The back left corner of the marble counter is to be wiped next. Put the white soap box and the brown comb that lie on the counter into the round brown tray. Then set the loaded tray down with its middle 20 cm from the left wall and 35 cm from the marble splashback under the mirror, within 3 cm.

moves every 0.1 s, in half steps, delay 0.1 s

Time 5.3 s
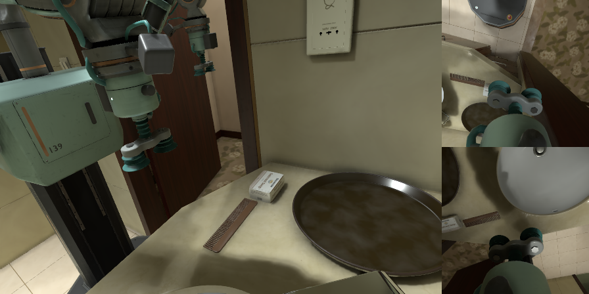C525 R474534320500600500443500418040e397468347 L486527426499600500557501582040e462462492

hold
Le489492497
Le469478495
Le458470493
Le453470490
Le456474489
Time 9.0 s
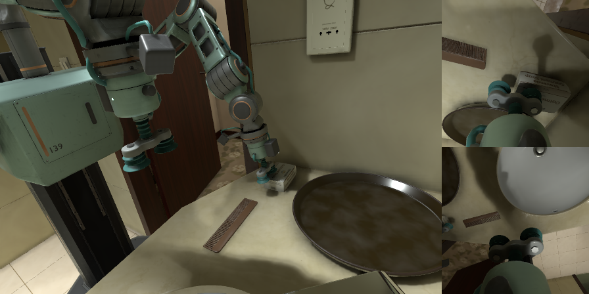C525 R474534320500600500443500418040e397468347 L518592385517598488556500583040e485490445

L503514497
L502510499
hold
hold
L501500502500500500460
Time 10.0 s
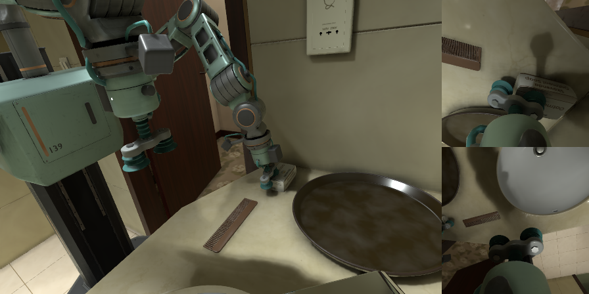C525 R474534320500600500443500418040e397468347 L519595385517598489555500583000e486493443

hold
hold
hold
hold
hold
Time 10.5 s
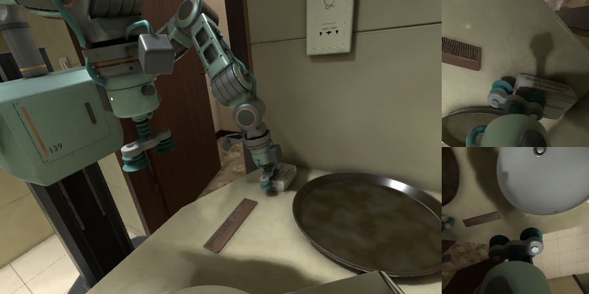C525 R474534320500600500443500418040e397468347 L519595385517598489555500583000e486493443

hold
hold
Le497496497
Le485484486
Le475478474
Le471476469
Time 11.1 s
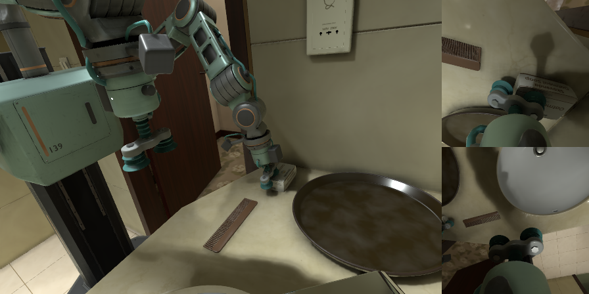C525 R474534320500600500443500418040e397468347 L519595385517598489555500583000e483490440

Le477482476
hold
hold
hold
L497484503500500500540
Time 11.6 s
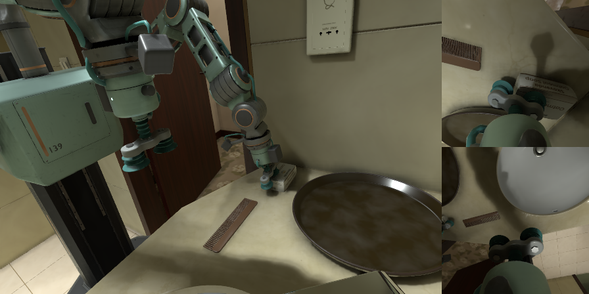C525 R474534320500600500443500418040e397468347 L519595385517598489555500583000e480487437

L497468509
L511472526
L526486540
L529502539
L524516528
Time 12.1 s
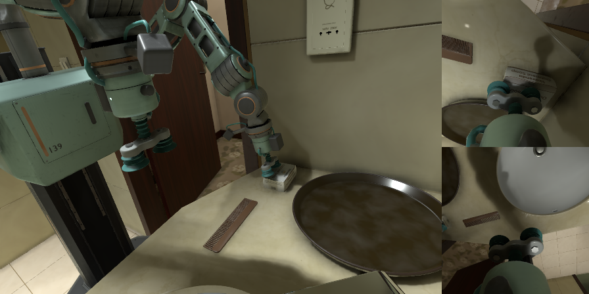C525 R474534320500600500443500418040e397468347 L523591392517598489555500583040e480484443

L514522512
L507522502
L504516499
L500510500
hold
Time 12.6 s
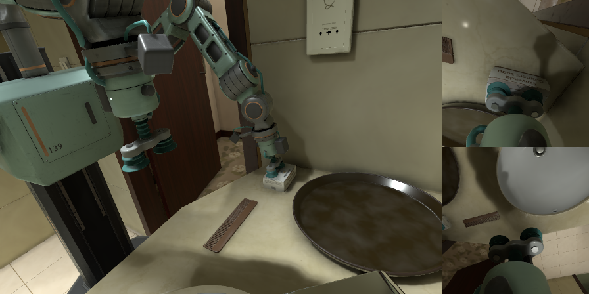C525 R474534320500600500443500418040e397468347 L525595393517598488555500583040e482487443

hold
L500504500500500500460
hold
hold
hold
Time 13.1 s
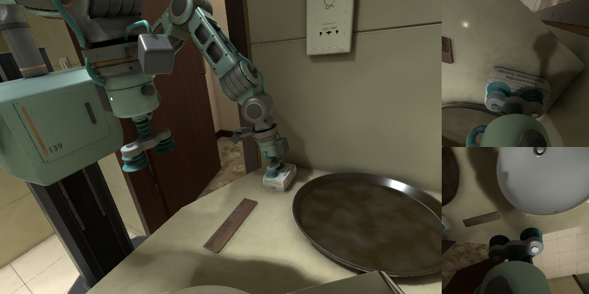C525 R474534320500600501443500418040e397468347 L525595393517598488555500583000e483487443

hold
hold
hold
hold
L503472495
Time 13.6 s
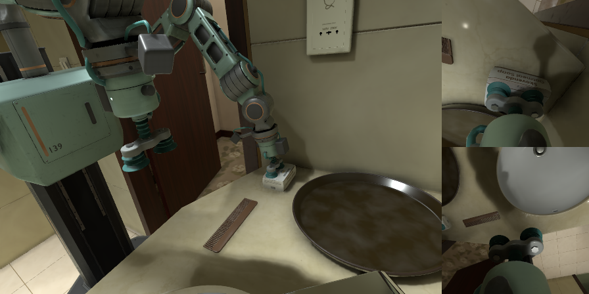C525 R474534320500600501443500418040e397468347 L525595393516598489555500583000e483487443

L510442486497500497500
L526436464496502495500
L543448440495504491500
L558472420492504490500
L565492414490506489500
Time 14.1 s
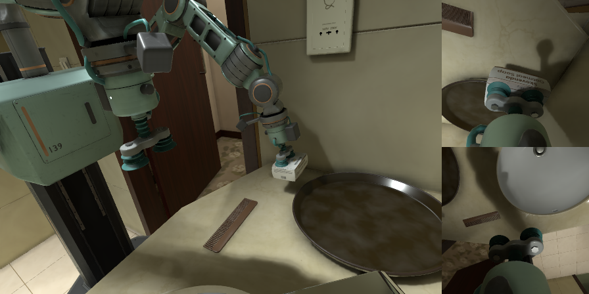C525 R473534320500600500443500418040e397468347 L534583381520597486557500582000e480487437

L568498411489506487500
L568500413489506487500
L565506416492506488500
L563514423492504488500
L554524438493502492500
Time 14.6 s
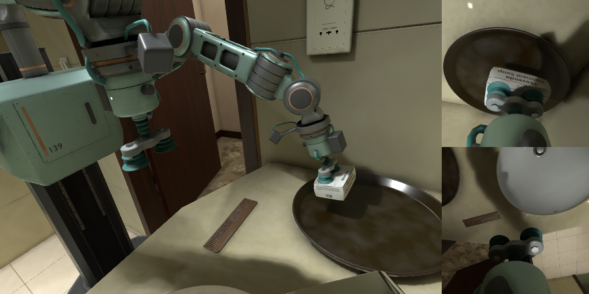C525 R474534320500600500443500418040e397468347 L551583361526594479562500579000e481504423

L541528457494502494500
L522520476
hold
hold
hold
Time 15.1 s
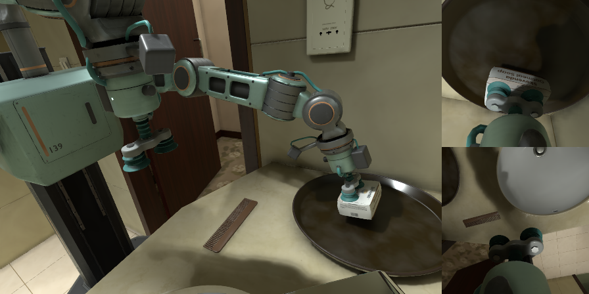C525 R474534320500600500443500418040e397468347 L558588353529593477563500578000e480526415

hold
L504500499497500497500
L503506497
L503520495
L504530494
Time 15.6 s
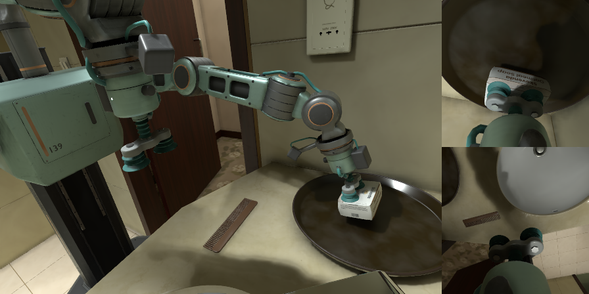C525 R474534320500600500443500418040e397468347 L558590353529592476563500578000e480528415

L505528496
L503518497499500498530
L501506497
hold
hold
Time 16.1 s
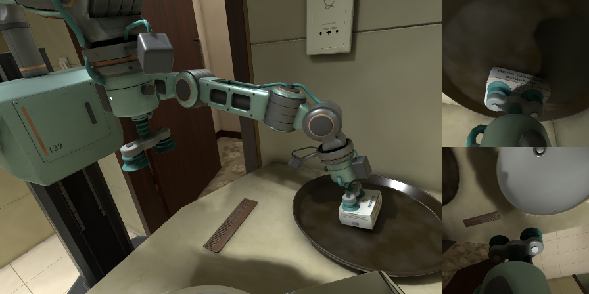C525 R474534320500600500443500418040e397468347 L558593352530592476563500578040e480533414

hold
hold
L500504500
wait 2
L492480502501500502500
L477456507503498503500
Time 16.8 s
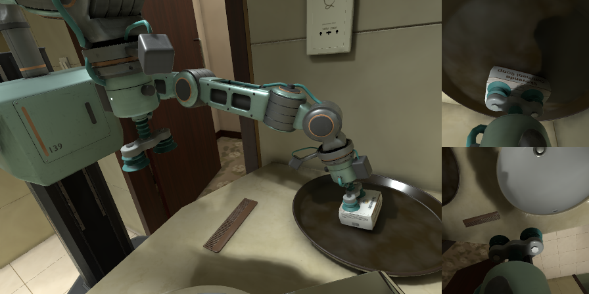C525 R474534320500600500443500418040e397468347 L558593352530592476563500578040e480530414

L446458509506498506500
L413474511507498508500
L394490511508498510500
L390500510509496510500
L390506510510496511500
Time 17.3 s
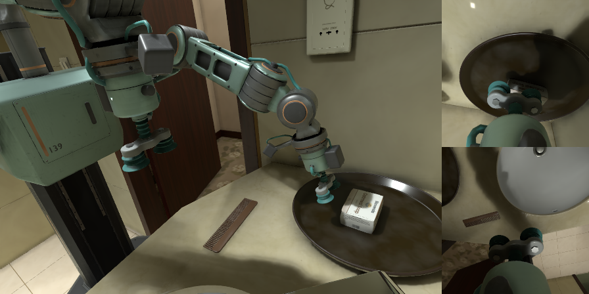C525 R474534320500600501443500418040e397468347 L541586354525595480562501579040e477506418

L388506511510496511500
L390508510508496512500e482460508
L392512510508496510500e485470505
L396520511508498510500
L403530511508498510500
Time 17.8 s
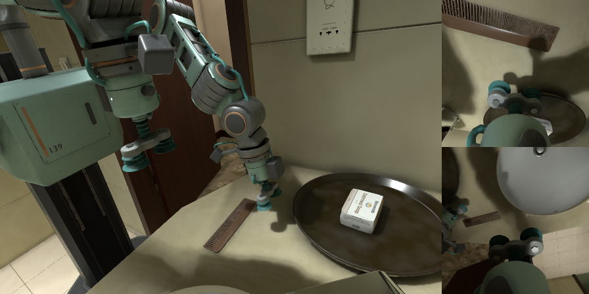C525 R474534320500600501443500418040e397468347 L511588356517598488559500581040e471492420

L418534508507498508500
L439532505504498505500
L465518503
hold
L500500500501500502500
